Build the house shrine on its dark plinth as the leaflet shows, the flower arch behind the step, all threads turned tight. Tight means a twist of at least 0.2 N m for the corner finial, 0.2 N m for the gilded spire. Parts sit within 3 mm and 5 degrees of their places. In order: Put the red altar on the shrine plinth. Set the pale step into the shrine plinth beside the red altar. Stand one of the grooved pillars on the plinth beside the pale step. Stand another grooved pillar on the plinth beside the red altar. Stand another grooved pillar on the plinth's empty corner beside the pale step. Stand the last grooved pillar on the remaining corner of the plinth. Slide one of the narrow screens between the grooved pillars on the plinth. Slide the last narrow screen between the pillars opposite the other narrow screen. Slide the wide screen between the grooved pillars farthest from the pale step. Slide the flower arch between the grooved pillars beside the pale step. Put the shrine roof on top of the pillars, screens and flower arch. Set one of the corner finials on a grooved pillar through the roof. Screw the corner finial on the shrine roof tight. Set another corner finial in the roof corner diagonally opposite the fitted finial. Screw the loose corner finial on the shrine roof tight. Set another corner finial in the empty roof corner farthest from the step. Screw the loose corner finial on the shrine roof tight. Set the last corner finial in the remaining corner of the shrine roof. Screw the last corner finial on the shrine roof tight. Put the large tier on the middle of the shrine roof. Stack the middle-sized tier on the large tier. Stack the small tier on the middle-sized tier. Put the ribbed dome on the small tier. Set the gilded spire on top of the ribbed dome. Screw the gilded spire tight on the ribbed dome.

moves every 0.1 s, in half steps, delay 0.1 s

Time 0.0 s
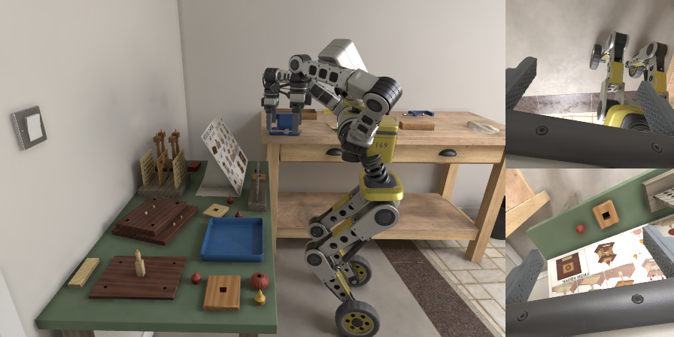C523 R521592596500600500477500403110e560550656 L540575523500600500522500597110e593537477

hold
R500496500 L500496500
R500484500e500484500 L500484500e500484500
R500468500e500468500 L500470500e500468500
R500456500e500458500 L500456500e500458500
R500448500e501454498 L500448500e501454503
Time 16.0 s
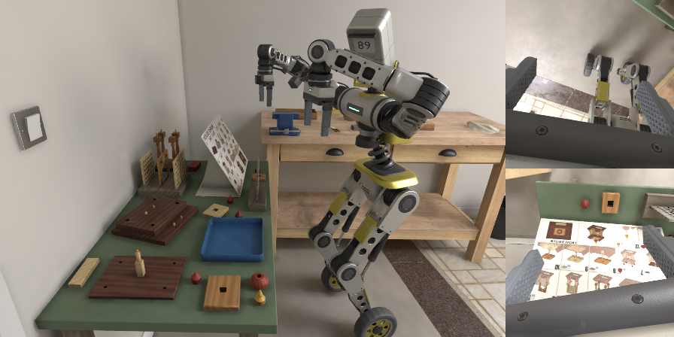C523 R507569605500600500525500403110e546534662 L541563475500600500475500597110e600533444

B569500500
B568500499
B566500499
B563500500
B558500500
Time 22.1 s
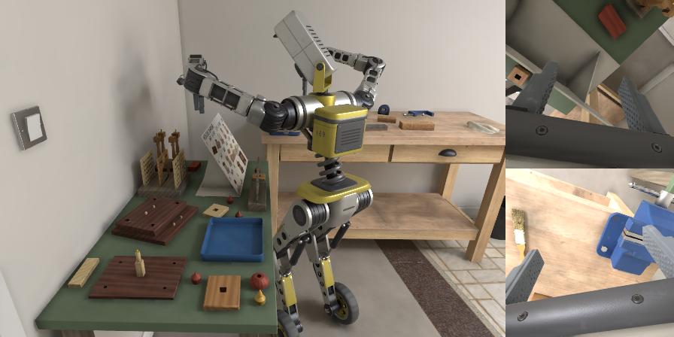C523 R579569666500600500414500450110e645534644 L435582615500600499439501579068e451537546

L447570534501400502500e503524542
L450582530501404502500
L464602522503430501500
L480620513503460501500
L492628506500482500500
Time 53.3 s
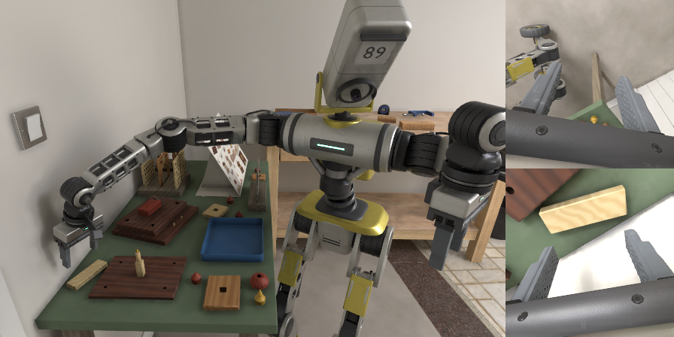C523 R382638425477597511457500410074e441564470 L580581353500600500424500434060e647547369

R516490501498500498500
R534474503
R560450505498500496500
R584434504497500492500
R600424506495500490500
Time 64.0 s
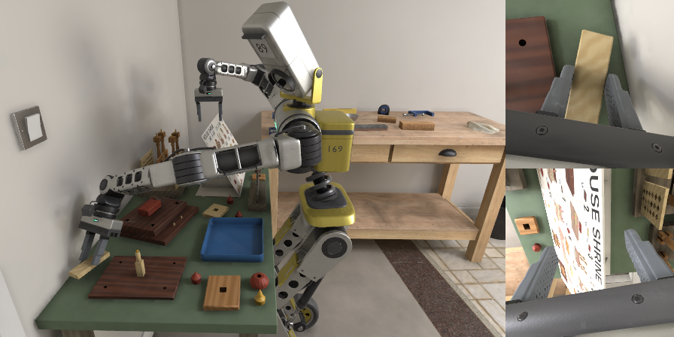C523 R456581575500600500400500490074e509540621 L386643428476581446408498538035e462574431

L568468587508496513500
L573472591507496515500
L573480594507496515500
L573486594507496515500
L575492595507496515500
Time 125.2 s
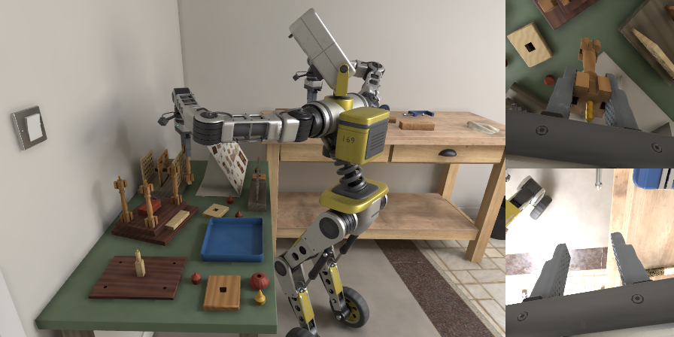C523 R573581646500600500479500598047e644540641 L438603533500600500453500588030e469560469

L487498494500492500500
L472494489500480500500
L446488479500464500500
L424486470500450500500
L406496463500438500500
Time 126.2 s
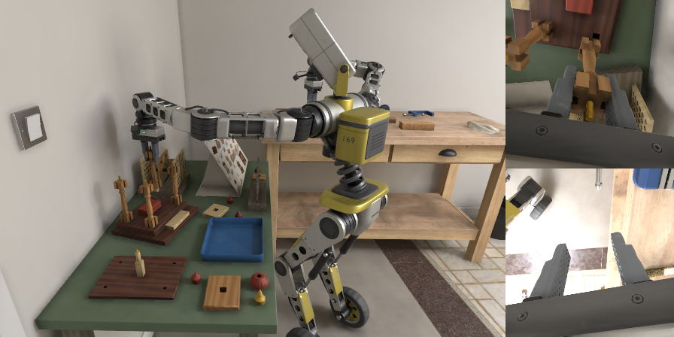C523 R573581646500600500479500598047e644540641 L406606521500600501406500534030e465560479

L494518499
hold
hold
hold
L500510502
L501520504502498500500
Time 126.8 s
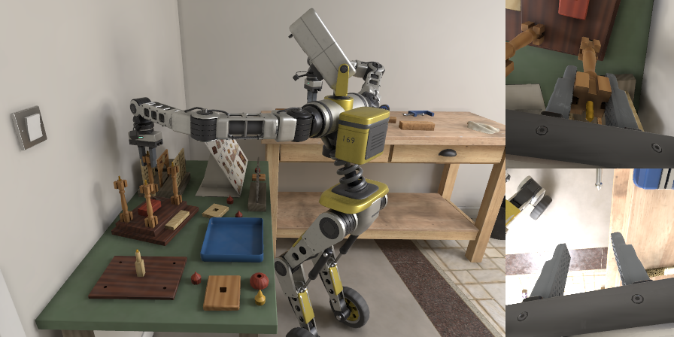C523 R574581646500600500479500598047e644540641 L404610520500600500405500531030e464561481

L500528502
L500528500
L500526500
L502522500
L502514500
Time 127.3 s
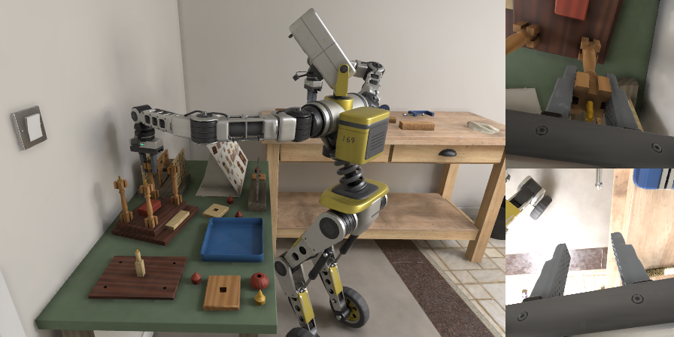C523 R573581646500600500479500598047e644540641 L404617521499600501405499530030e465563480

hold
hold
hold
L500502500500500498517
hold
hold
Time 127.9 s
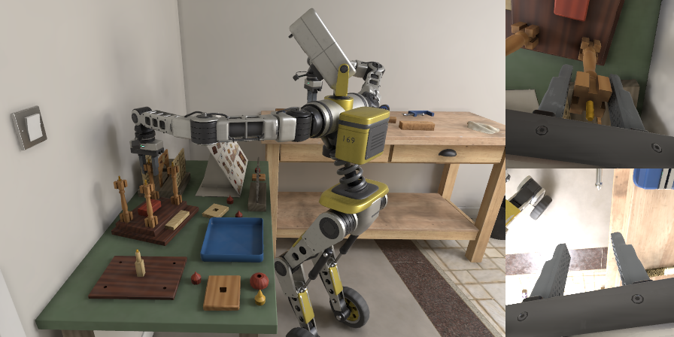C523 R574581646500600500479500598047e644540641 L404618521500600501405499530046e465564480

hold
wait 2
L500480500
L500456500
L500424502
L500406502e502464510
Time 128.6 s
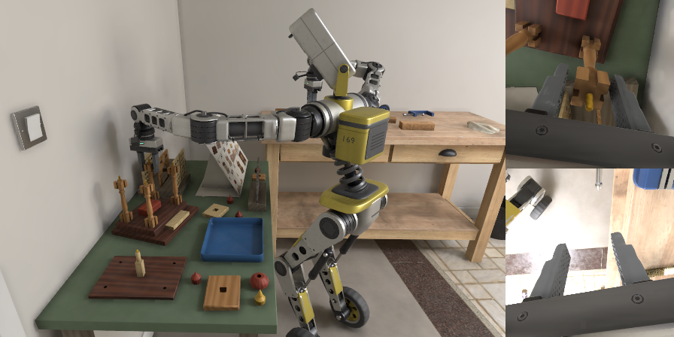C523 R574581646500600500479500598047e644540641 L404612521500600501405500530047e464561481

L500418500e498464514
L500444500
L500474500
hold
L500500500
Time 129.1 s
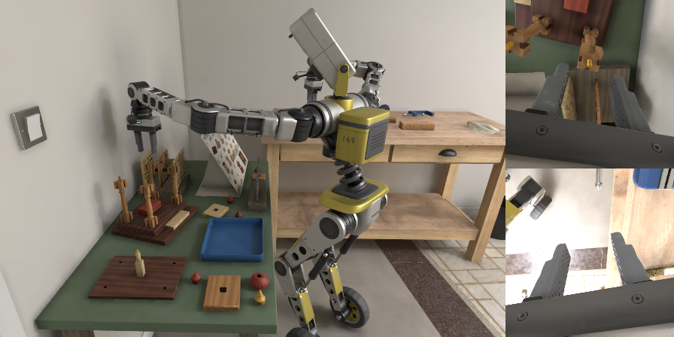C523 R574581646500600500479500598047e644540641 L405596521500600501405500530047e464555483

hold
L500500500
hold
B502500503
B506500513
B512500528
R496500501 L498502498 B518501543
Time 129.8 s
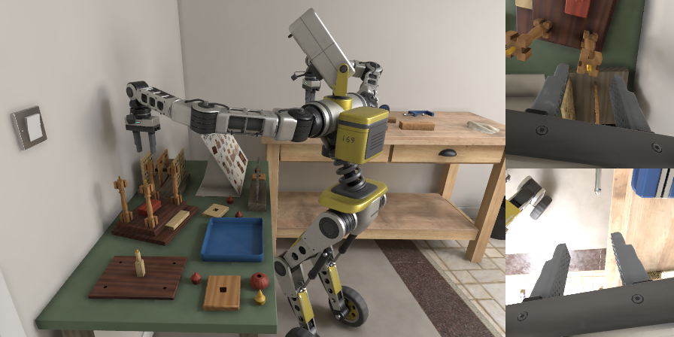C523 R567581647500600500475500597047e638540645 L404595515500600501404500526047e465555480

L499502496 B524501554
B528502563
B530502570
R498500498 B531502574
L500502498 B531502574
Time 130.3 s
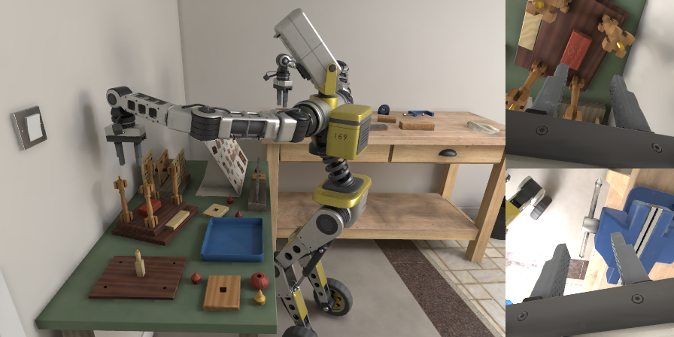C523 R528581649500600500453500588047e597539664 L401596481500600501400500503047e469555462

R500500500 L500500498 B530502570
B527502563
L500500500 B523501554
B518501543
R502500501 L499500502 B513500529
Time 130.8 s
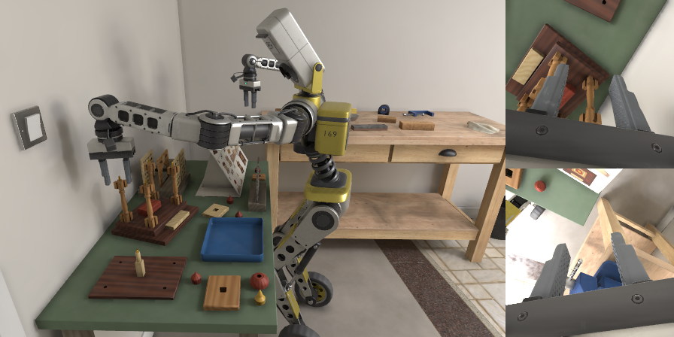C523 R492581642500600500435500576047e556539672 L405596450500600501402500481047e476556446

L499498502 B506500514
R504500501 L499498504
hold
hold
hold
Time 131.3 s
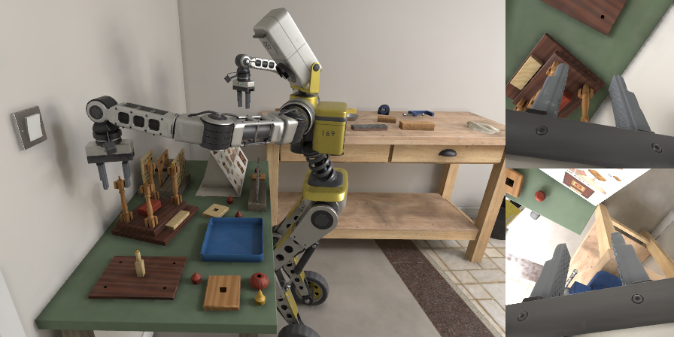C523 R489581641500600500433500574047e552540672 L406596448500600501402500478047e476555445

hold
hold
L502500518
L505500538500502500494
L509500572500506500500
L512500599500506500500
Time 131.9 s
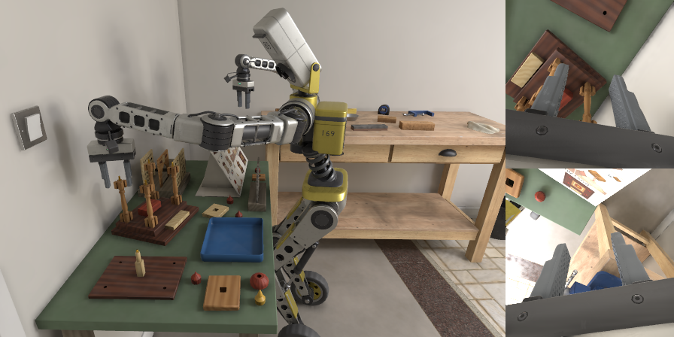C523 R489581641500600500433500574047e552540672 L406596451500600500402500479042e477556445

L513500618500508500500
L513498625500508500500
L514500627500508500500
L516500628500508500500
L516500628503508499500e467486548
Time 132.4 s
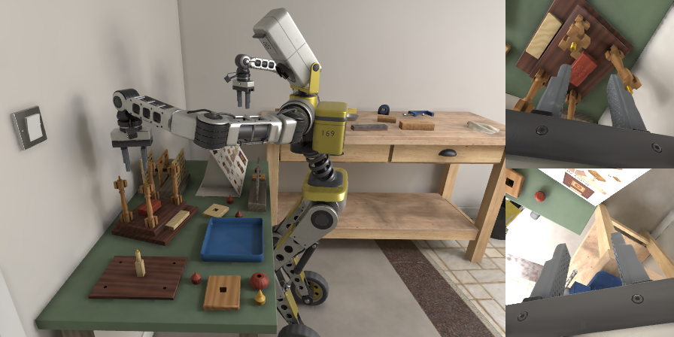C523 R489581641500600500433500574047e552540672 L410596485499600500401499486041e471555452

L514500627503508499500
L514500627500508500500
L516502628500508500500
L515508625500508500500
L515516625502508501500
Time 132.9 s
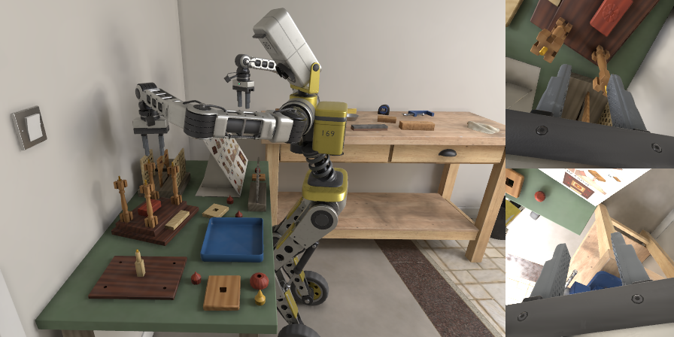C523 R489581641500600501433500574047e552540672 L415596520500600500400500494041e462553470

L516528623502508501500
L515538619500508500500
L514544612500506500500
L513542603502506501500
L510530576
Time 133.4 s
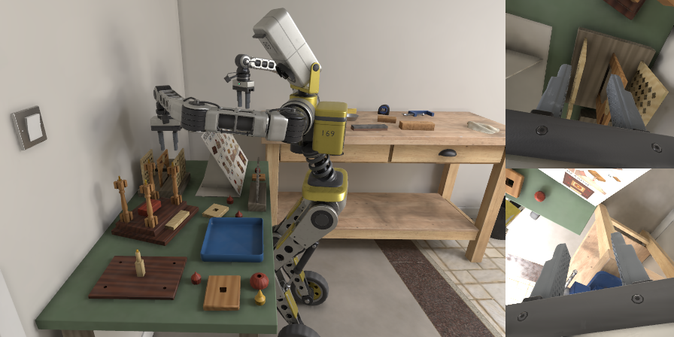C523 R489581641500600501433500574047e552540672 L418605552500600500400500500041e456557493

L506520547500504500500
L502510522
hold
hold
hold
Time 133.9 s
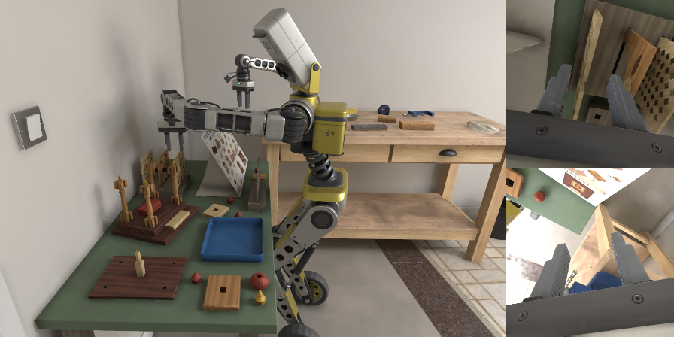C523 R489581641500600500433500574047e552540672 L420609561500600500400500503041e456558499

L502518494
L502538490
L502560484
L503568482
L502564484502500501500
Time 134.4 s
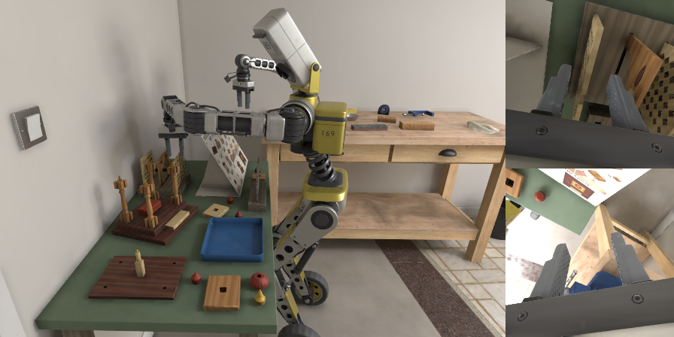C523 R489581641500600500433500574047e552540672 L420616559500600500400500503041e456561496

L500548489
L500526494
hold
hold
hold
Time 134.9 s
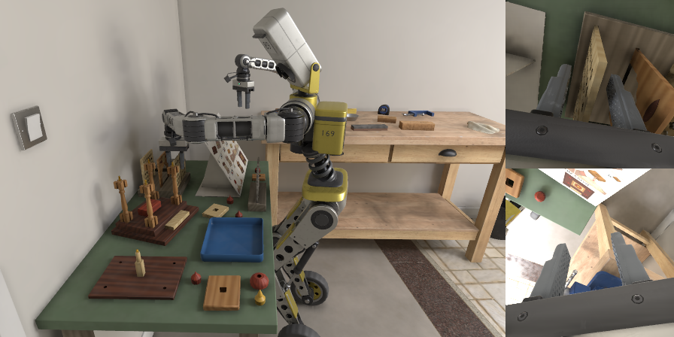C523 R489581641500600500433500574047e552540672 L420627556500600501400500503041e456567493

L500500500500500500460
hold
hold
hold
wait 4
L513500500
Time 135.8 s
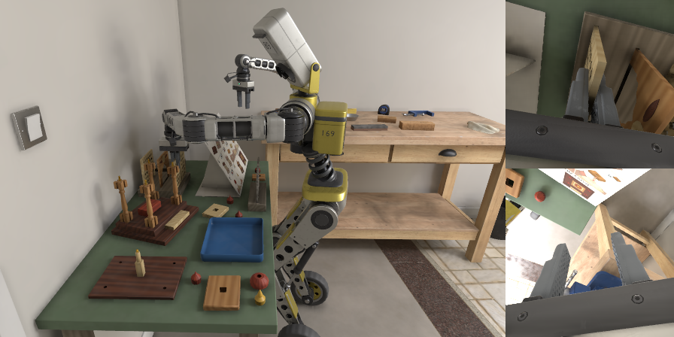C523 R489581641500600500433500574047e552540672 L420627556500600501400500503005e456567493

L525500501
L534500500
L534500500e500492489
L522500500
hold
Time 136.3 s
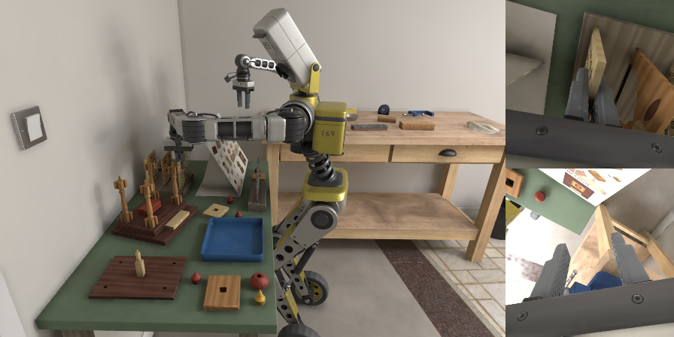C523 R489581641500600500433500574047e552540672 L426627556499600501400499502005e456565490

hold
hold
L502482501
L502460501
L502426501
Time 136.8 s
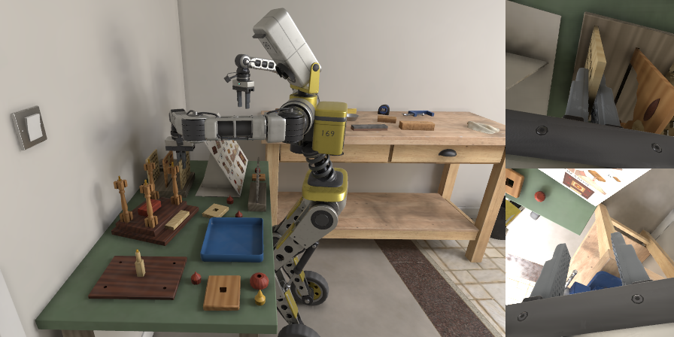C523 R489581641500600500433500574047e552540672 L426624556499600501400499502005e456563490

L502400501
L500380500
L499376497498498499500
L496376492498496499500
L493382478500490500500
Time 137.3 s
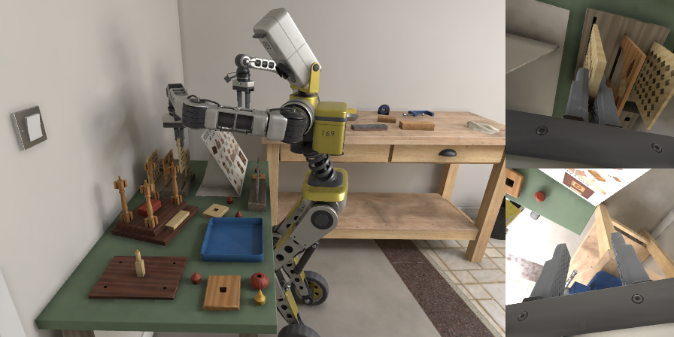C523 R489581641500600500433500574047e552540672 L427596556500600500400500502005e458550491

L483408442500472500500
L473436407500456500500e515468442
L465454387500448500500e522466429
L467460383500444500500e527470429
L467464383500444500500
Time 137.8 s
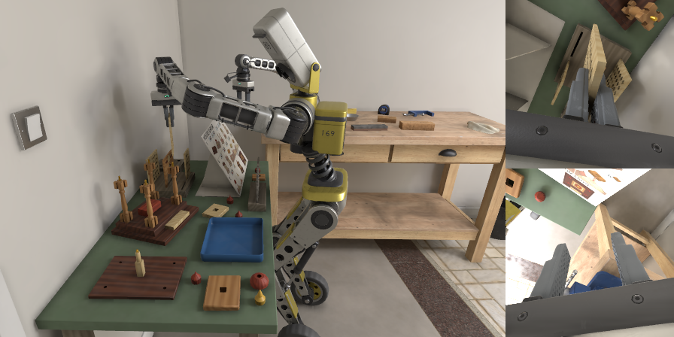C523 R489581641500600500433500574047e552540672 L420575535500600501405500468005e463540477

L465470382498444499500e525482445
L464480380498442499500e525484452
L465488378497442501500e521494455
L465496378498442499500
L466500380500444500500
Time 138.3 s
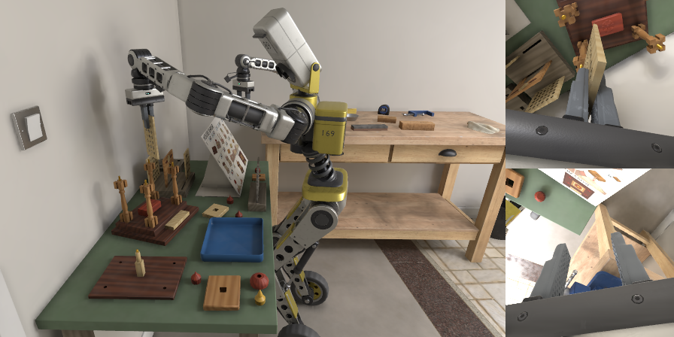C523 R489581641500600500433500574047e552539672 L411569503500600500435500424005e468538464

L469510388499446502500
L473520402497454501500
L483530438498472499500
L493534474500488500500
L498522495
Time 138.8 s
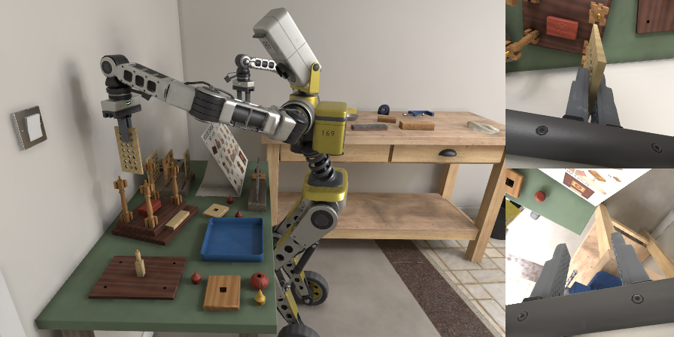C523 R489581641500600500433500574047e552540672 L405573479500600500468500405005e470541459

hold
hold
hold
hold
L499514502
L501526503
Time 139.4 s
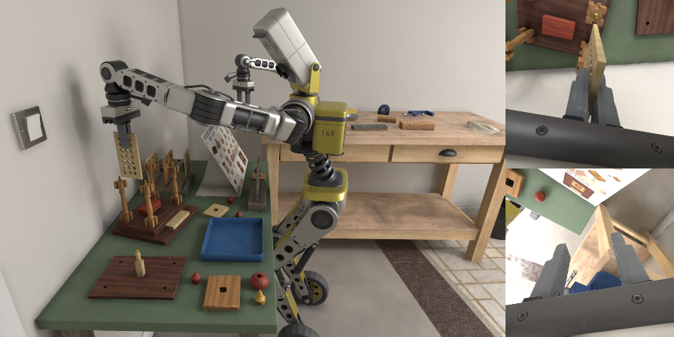C523 R489581641500600500433500574047e552539672 L404576479500600500469500405005e470543458

L502532501500498500500
L500528500
L500516500
hold
L500500500
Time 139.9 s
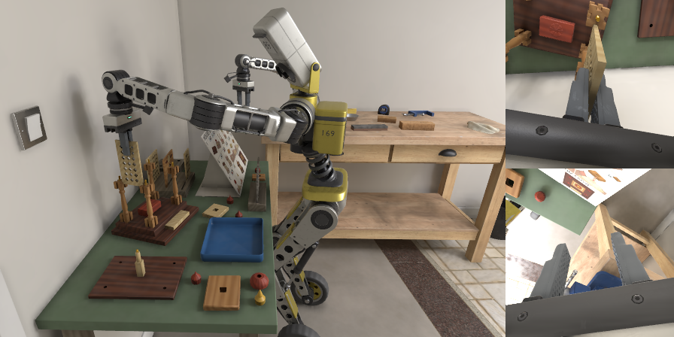C523 R489581641500600500433500574047e552539672 L404583479500600500470500405005e471545456

hold
L500502500
L500516500
L500534500
L501560498
L500580500
